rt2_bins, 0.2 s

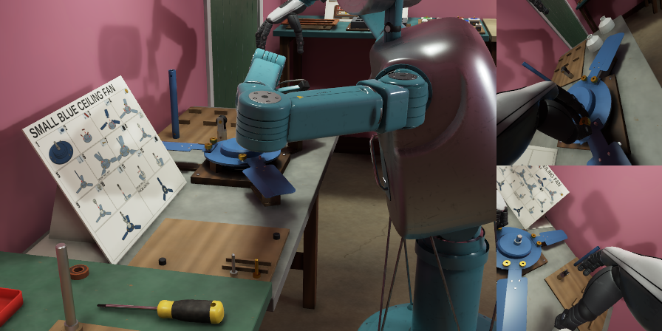R 468 -230 272, 0 0 -100, 97 26 0, 86, tips 15 -4 124, 21 97 125, 4 98 125. L 467 65 114, -1 1 -100, -52 85 1, 11, tips 15 -33 125, 24 -60 126, 6 -59 125. Base. Camera 146 1512 616, 22 -91 -36, -97 -23 -2

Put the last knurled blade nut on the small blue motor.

0 128 128 128 128 128 128 24 128 128 128 128 128 128 128 128 128 128 123 116 127 128 126 255 128 128 128 128 128 128 128 128 128 128 128 128
